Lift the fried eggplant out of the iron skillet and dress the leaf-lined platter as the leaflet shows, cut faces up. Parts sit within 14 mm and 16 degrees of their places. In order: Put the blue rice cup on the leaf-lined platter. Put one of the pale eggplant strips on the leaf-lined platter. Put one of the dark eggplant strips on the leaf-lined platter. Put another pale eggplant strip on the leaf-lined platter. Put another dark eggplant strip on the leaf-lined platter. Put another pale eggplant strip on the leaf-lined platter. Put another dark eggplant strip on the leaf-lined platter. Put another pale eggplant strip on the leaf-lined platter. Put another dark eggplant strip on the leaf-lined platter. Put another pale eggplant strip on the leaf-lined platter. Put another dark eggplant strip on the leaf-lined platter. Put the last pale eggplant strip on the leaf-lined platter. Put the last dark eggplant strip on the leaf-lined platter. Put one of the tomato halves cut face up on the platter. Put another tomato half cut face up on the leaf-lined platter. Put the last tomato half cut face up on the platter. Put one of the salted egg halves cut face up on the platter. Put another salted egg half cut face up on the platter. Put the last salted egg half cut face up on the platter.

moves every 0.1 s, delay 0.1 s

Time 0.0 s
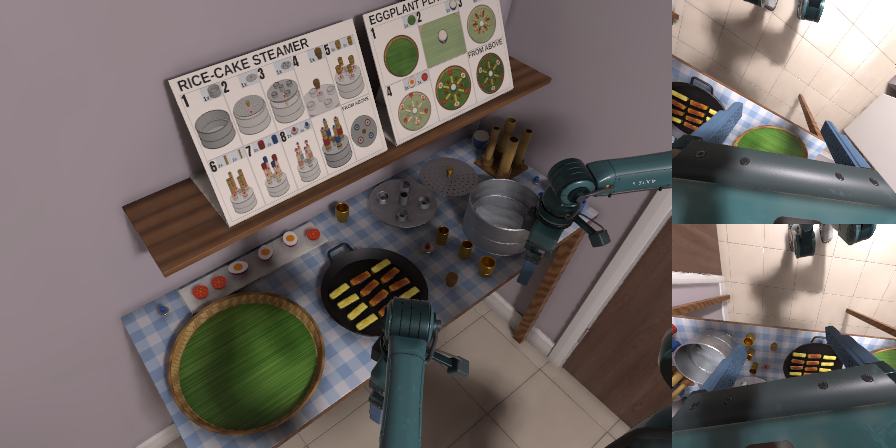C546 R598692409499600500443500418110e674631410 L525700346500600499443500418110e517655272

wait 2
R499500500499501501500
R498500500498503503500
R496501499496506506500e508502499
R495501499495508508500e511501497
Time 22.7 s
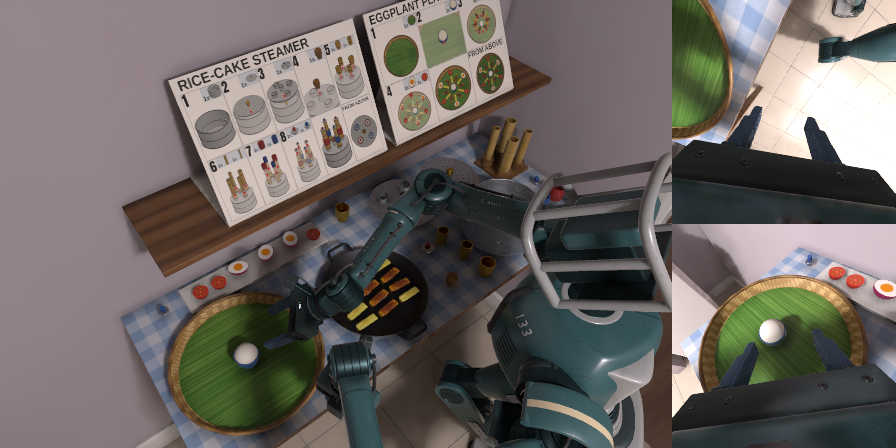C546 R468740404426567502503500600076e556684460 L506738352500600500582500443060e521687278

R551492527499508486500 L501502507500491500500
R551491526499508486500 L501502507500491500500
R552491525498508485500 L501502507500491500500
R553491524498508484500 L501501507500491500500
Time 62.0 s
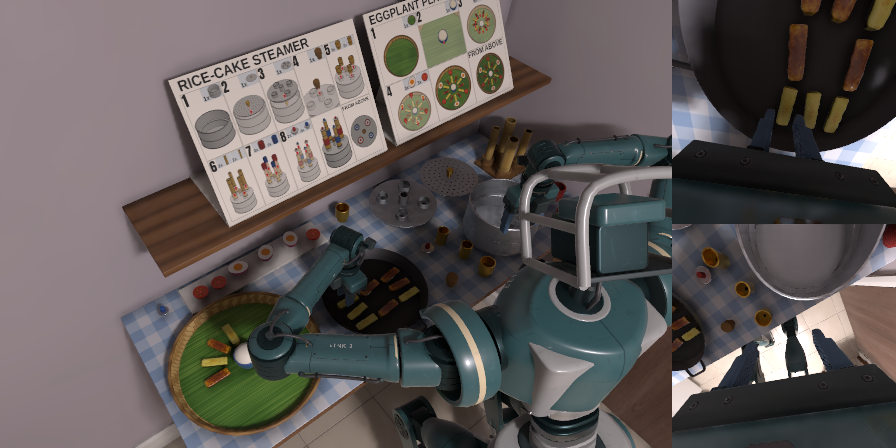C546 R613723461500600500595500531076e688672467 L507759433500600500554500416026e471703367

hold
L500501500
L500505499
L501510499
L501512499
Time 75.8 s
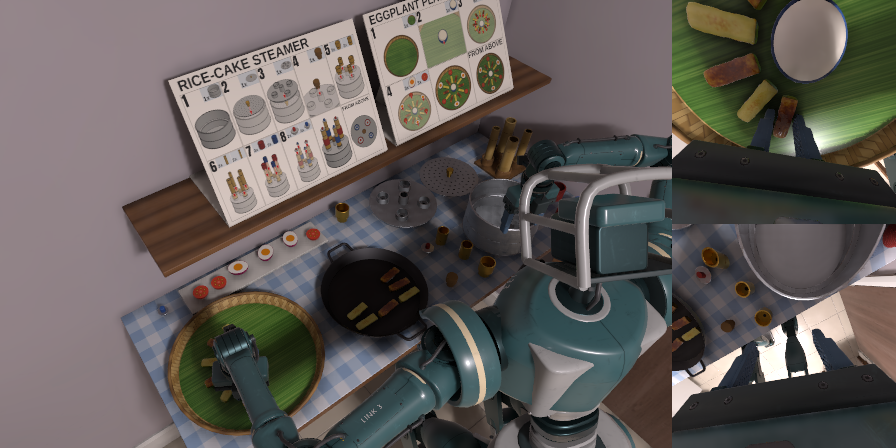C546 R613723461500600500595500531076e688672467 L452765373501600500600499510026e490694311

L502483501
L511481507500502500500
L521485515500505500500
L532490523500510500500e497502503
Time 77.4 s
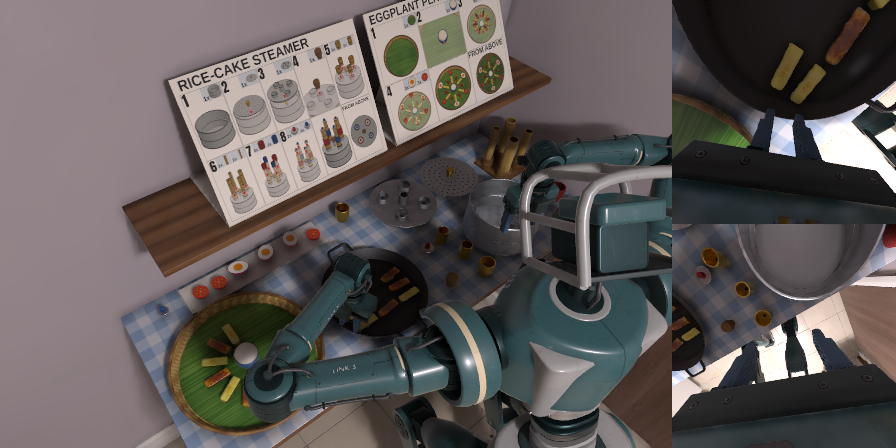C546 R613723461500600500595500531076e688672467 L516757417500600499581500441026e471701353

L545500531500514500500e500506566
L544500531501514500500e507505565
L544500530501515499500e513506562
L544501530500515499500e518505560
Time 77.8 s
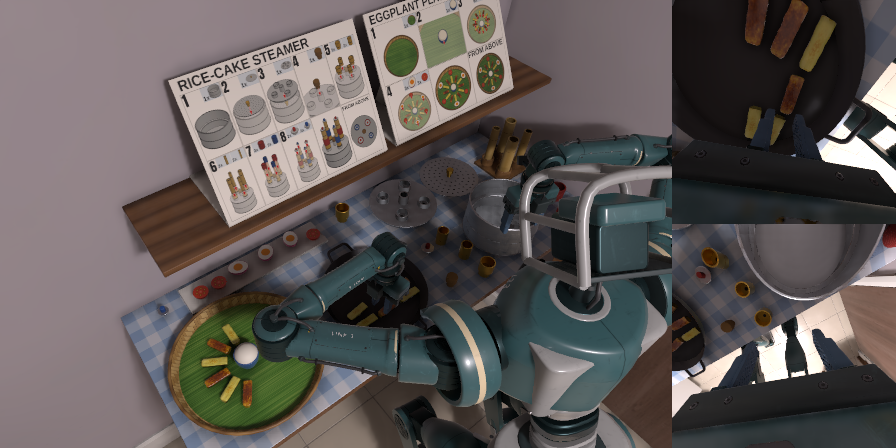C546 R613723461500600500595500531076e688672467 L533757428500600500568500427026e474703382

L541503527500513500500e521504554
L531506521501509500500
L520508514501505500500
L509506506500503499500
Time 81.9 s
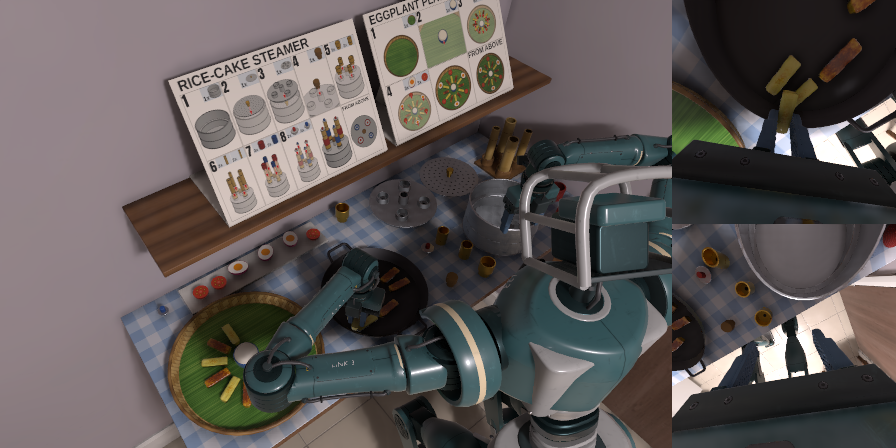C546 R613723461500600500595500531076e688672467 L510756411500600501596500472018e473699343

L467500477499483500500
L467500476500482500500
L468500476500482500500e515496464
L468500476500482501500e516499469
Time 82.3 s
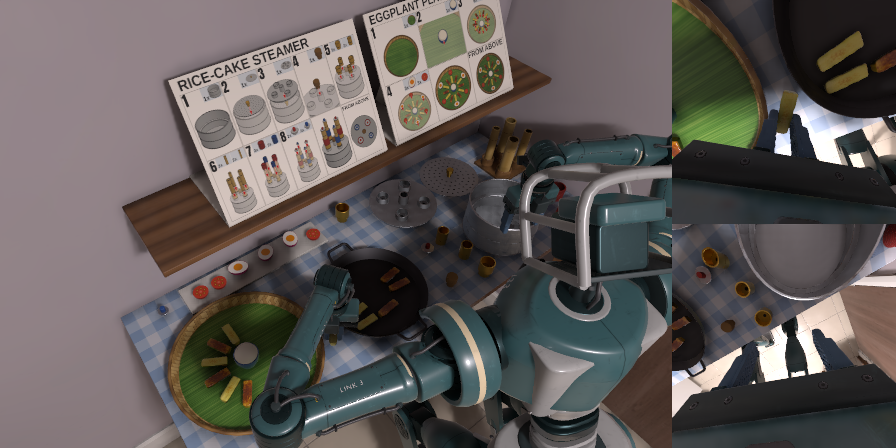C546 R613723461500600500595500531076e688672467 L494756400501600500600499502018e479696326

L468500477500482501500
L468500476500482500500
L468501476499483500500
L467500476499482501500
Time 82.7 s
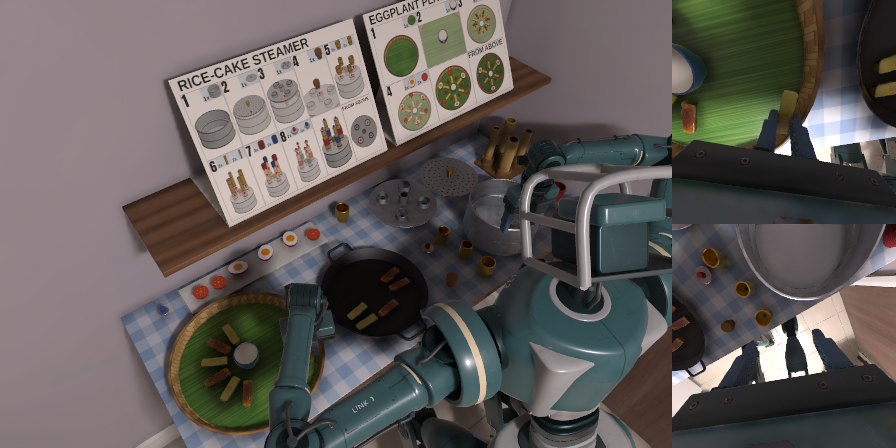C546 R613723461500600500595500531076e688672467 L482756391501600500597499525018e486694315

L467500476500482501500
L468502476500482500500e511501487
L470504478500483500500
L476507483500488500500
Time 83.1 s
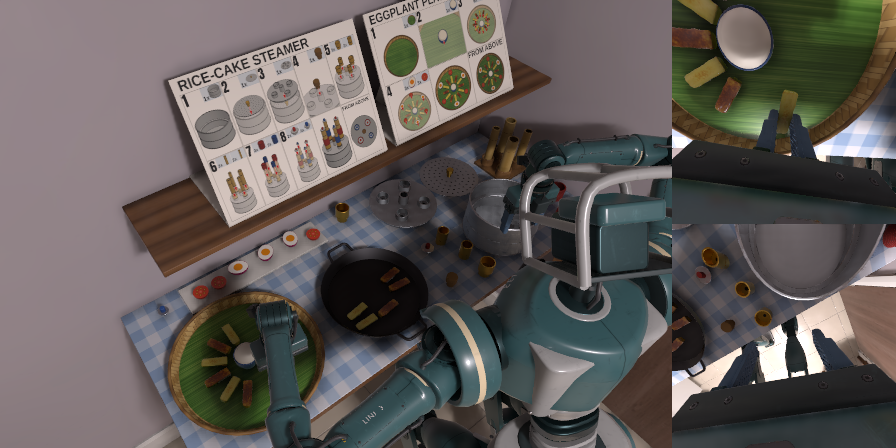C546 R613723461500600500595500531076e688672467 L468756381501600500586499550018e491694309

L483510487500493501500
L491508493
hold
L500500500499500500500
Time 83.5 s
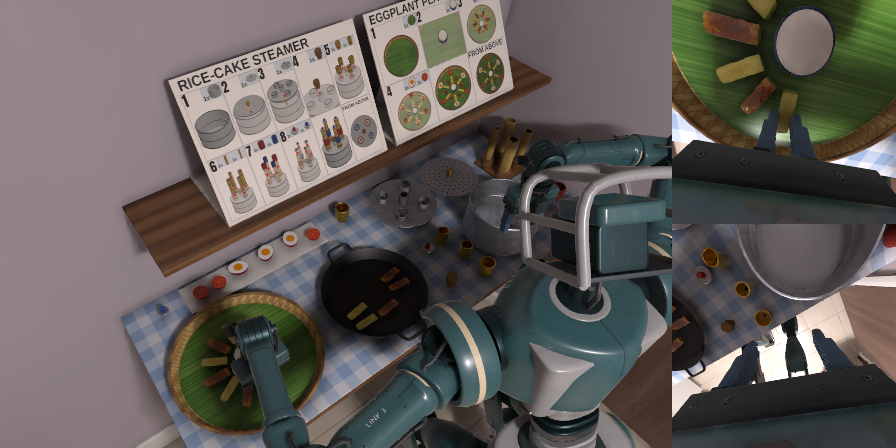C546 R613723461500600500595500531076e688672467 L462760377500600500581500558018e492693308

hold
hold
L501506500
L501511500
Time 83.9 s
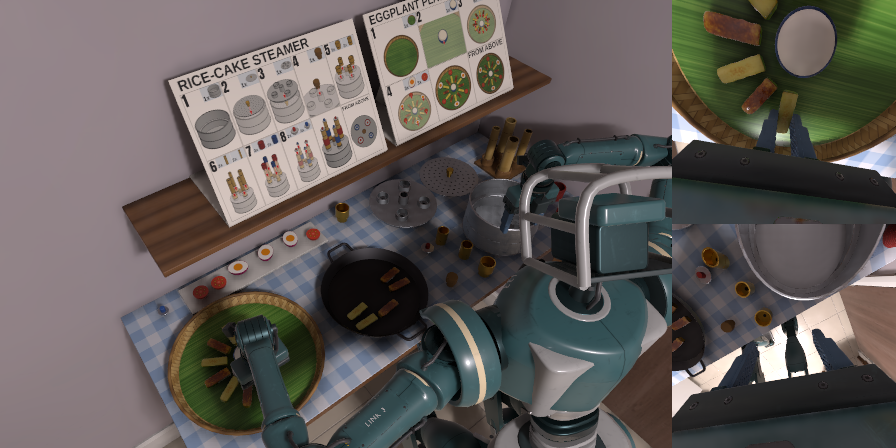C546 R613723461500600500595500531076e688672467 L462760377500600500581500558018e491693309

L501513500
L500511500
L500507500
L500503500500500500508
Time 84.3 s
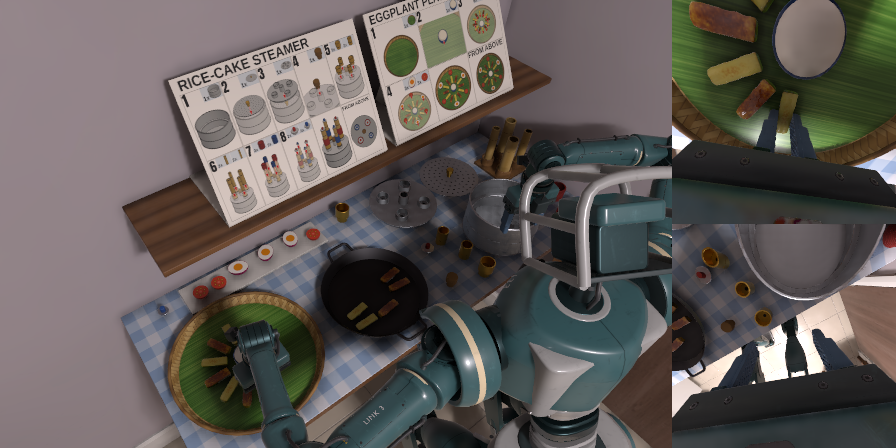C546 R613723461500600500595500531076e688672467 L462765376500600500581500558018e491693309

hold
hold
hold
hold
hold
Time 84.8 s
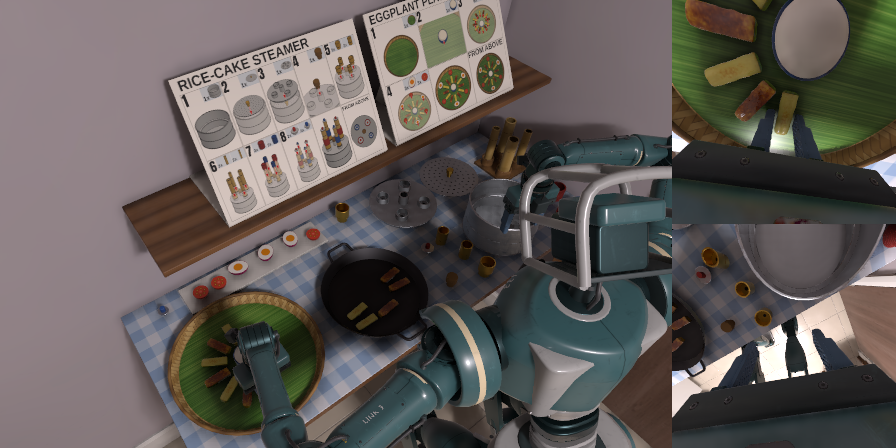C546 R613723461500600500595500531076e688672467 L462765377500600500581500558026e491693309

L500492501
L502484502500500500503
L509481509500503500500
L516484517500507500500e495504505
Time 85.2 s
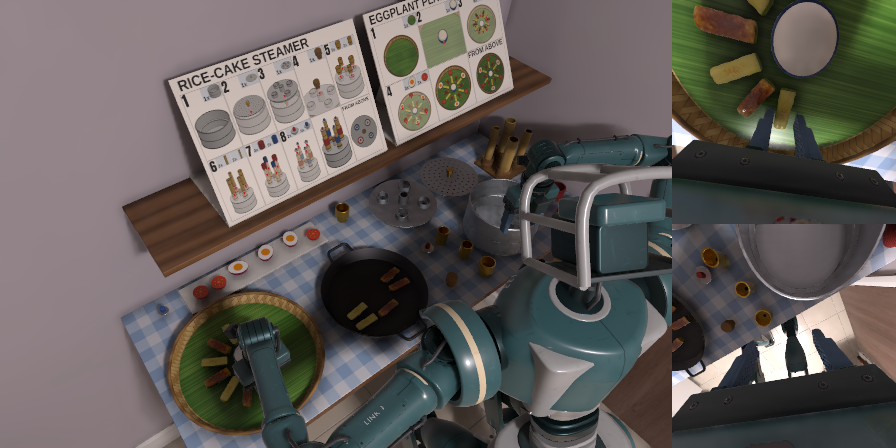C546 R613723461500600500595500531076e688672467 L464760378500600500582500557029e491693309

L523490526500512500500e490507510
L529495531500516500500
L532498533500518499500
L532500533500518499500
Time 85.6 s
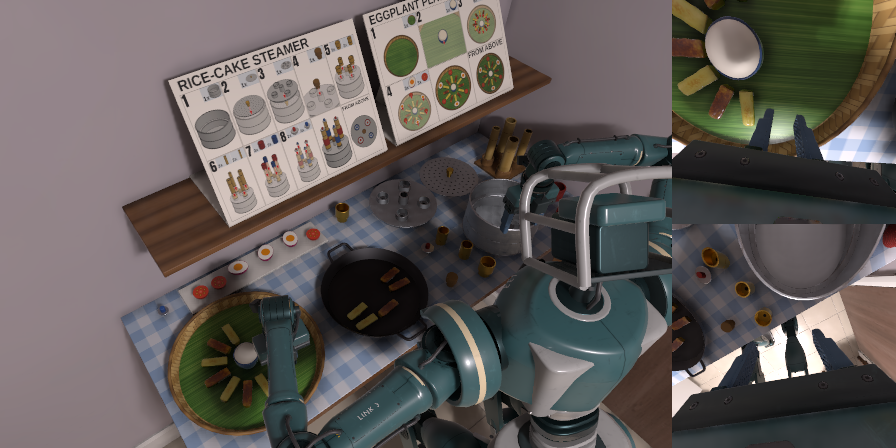C546 R613723461500600500595500531076e688672467 L475757390500600500593500538029e485695316

L531501533500518500500
L531500533500518500500
L532500533500518499500
L533500534501518499500
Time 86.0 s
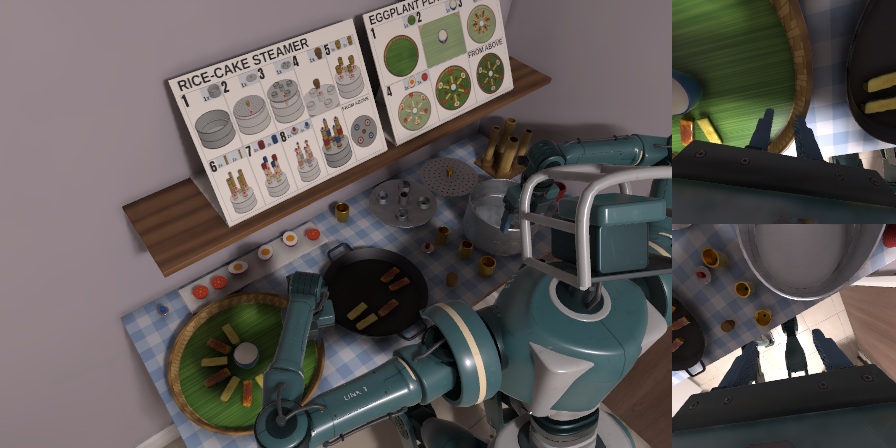C546 R613723461500600500595500531076e688672467 L489757405500600499599500511029e477697331

L532500534501517500500
L532500534500518500500
L531500533500518500500
L531500533500518500500
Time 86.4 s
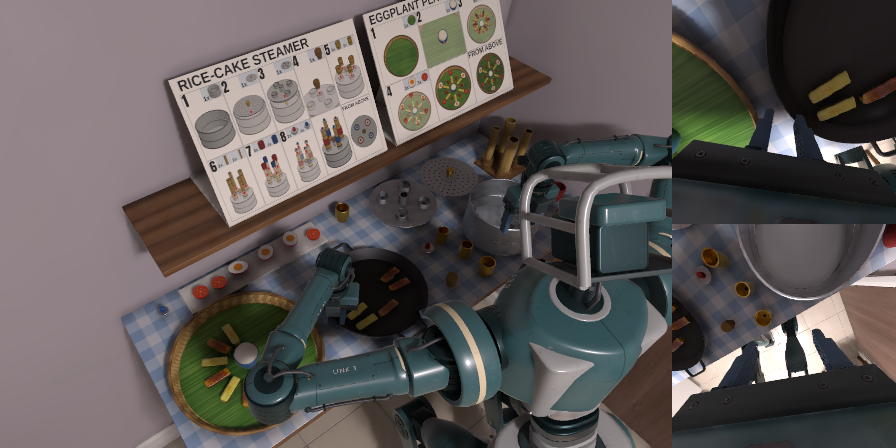C546 R613723461500600500595500531076e688672467 L503757419500600500599500484029e472700351

L531500533500517500500e497503550
L532500533501517499500
L532500533501518499500
L532500533500518500500
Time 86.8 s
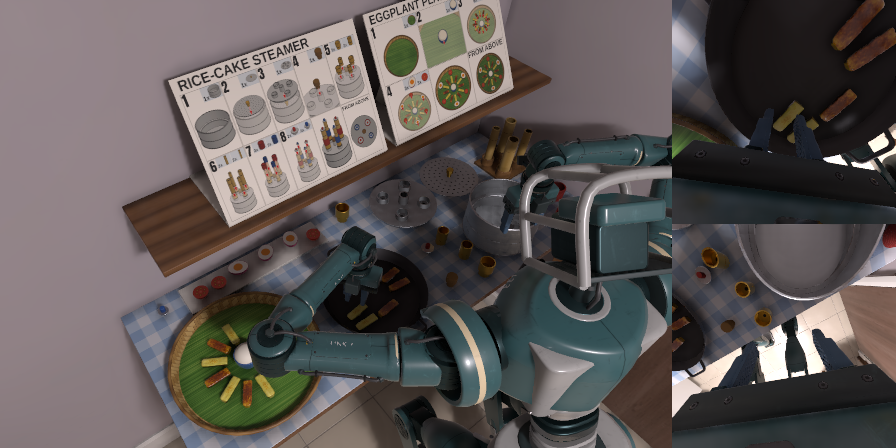C546 R613723461500600500595500531076e688672467 L518757435500600500590500456029e472702373

L532500533500518500500
L531500533501518500500
L531501532501517500500
L529502531500516500500
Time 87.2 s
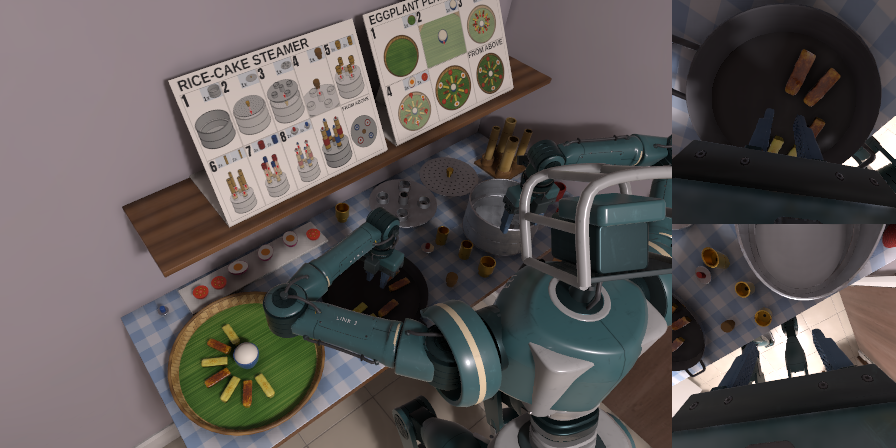C546 R613723461500600500595500531076e688672467 L530757447500600500577500436029e478704393

L523505524500512500500
L515507516501508500500e511499519
L508506508e505498509
Le501499502
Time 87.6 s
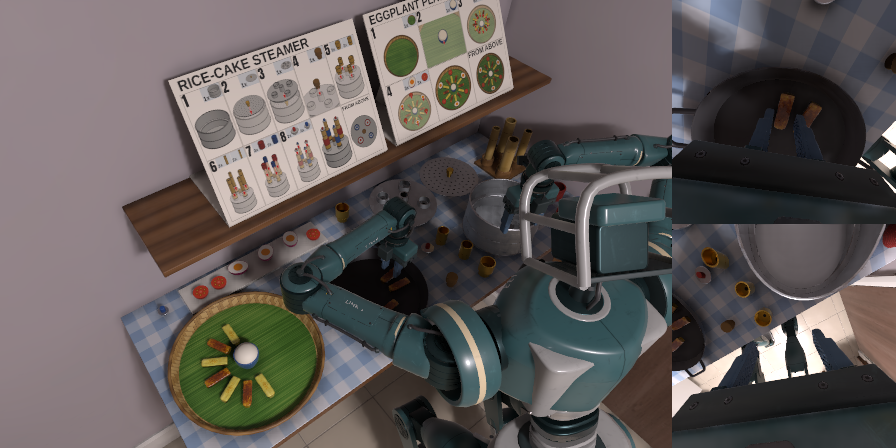C546 R613723461500600500595500531076e688673467 L538760455500600500568500427029e484704403

hold
hold
L499505499
L499510499500501500500
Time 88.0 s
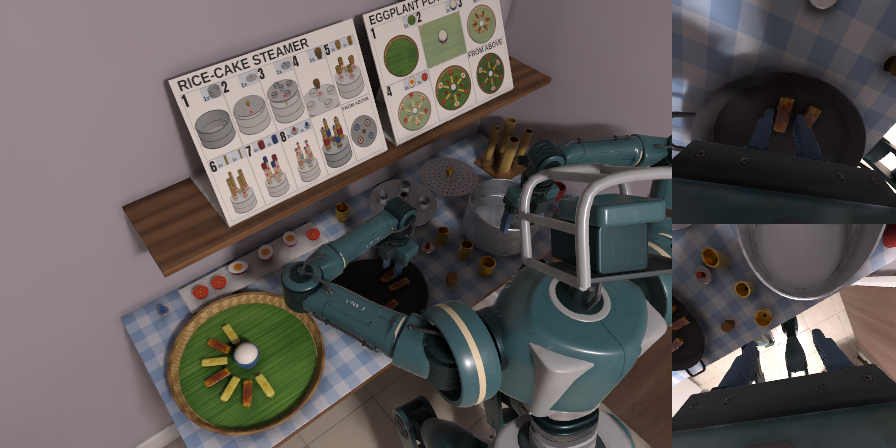C546 R613723461500600500595500531076e688672467 L538761455500600500568500427029e484704403

L499512500
L500511500500500500497
L500508500
L500503500500500500497
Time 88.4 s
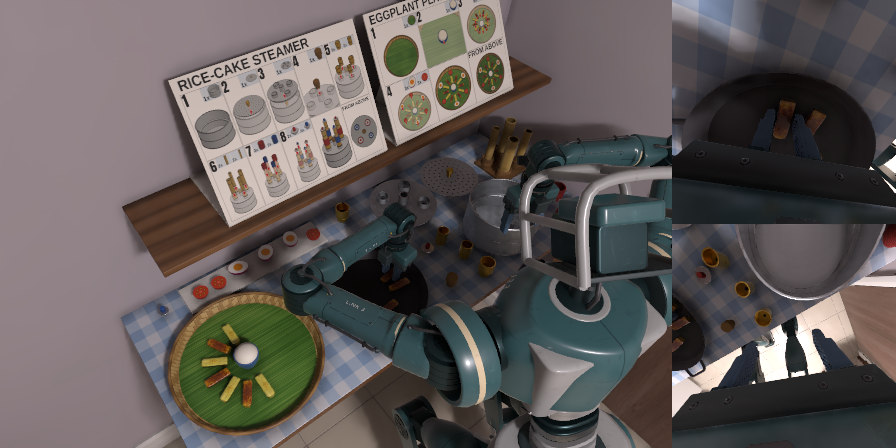C546 R613723461500600500595500531076e688672467 L537765455500600500568500426023e484706403

hold
L500500500500500500497
hold
L500500500500500500497
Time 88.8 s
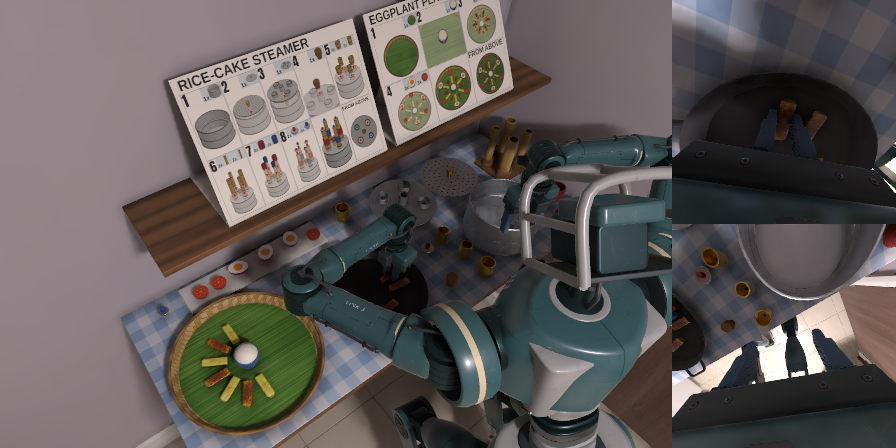C546 R613723461500600500595500531076e688672467 L538765455500600500568500426019e484706403

hold
L500500500500500500497
hold
L500500500500500500497
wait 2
L500491500
L498483499500501500500
L492480492500503500500
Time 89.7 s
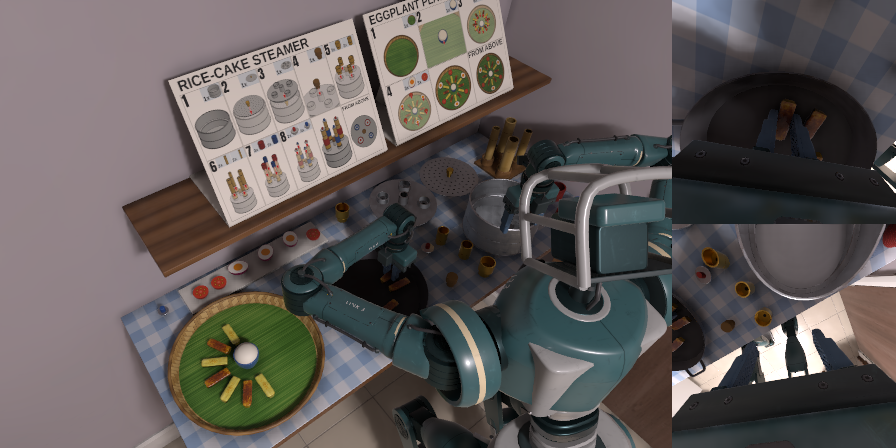C546 R613723461500600500595500531076e688672467 L537761455500600500567500426019e483705402

L484483483500506500500
L474488474500511500500
L467494467500516500500
L465499464500518500500
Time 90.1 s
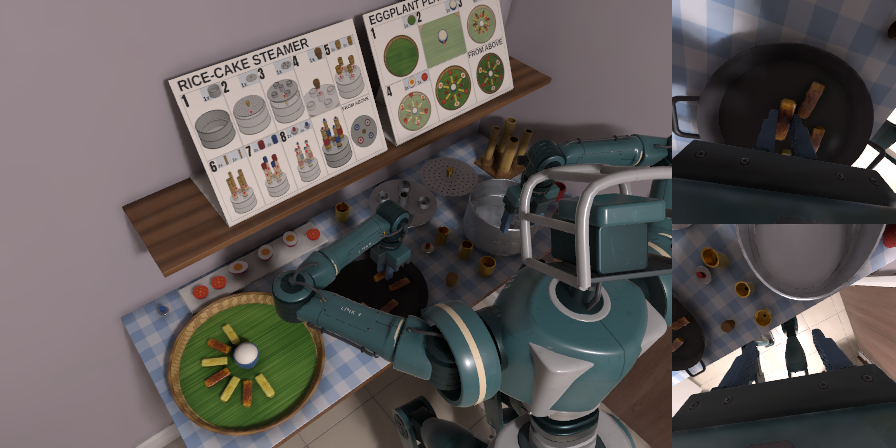C546 R613723461500600500595500531076e688672467 L529756446500600500558500418019e476702389

L464500463499518500500
L464500463499518500500
L464500463500518500500
L464500463500518500500
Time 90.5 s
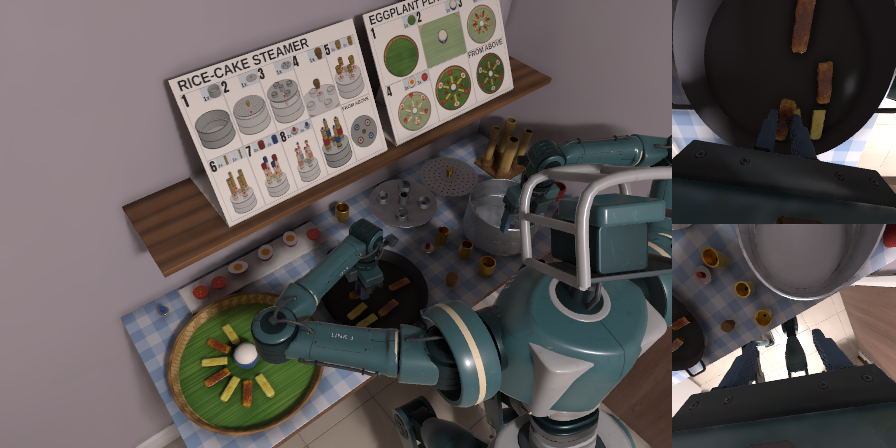C546 R613723461500600500595500531076e688672467 L511756428500600501530500405019e471701364

L464500464499518500500
L463500463499519500500
L464500463500519500500
L464500463500518501500
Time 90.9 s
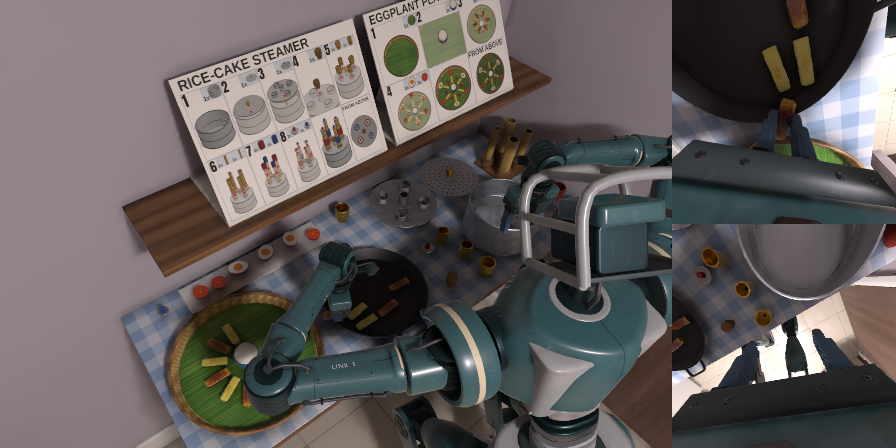C546 R613723461500600500595500531076e688672467 L495756413501600500503500400019e474699340

L464500464500518501500
L463500463500518500500
L463501463500519500500e519497462
L465502465500518501500
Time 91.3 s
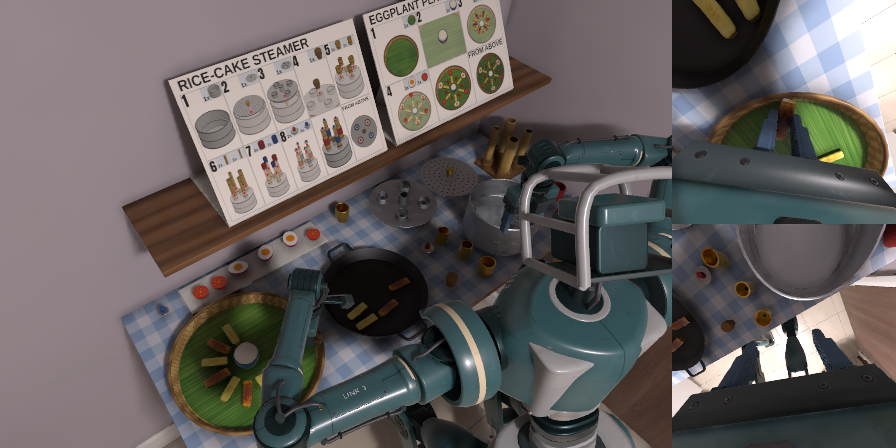C546 R613723461500600500595500531076e688672467 L482756399501600500480501402019e482696322

L468504466499517501500
L476508474499512501500
L484510484500506500500
L492507492500503500500
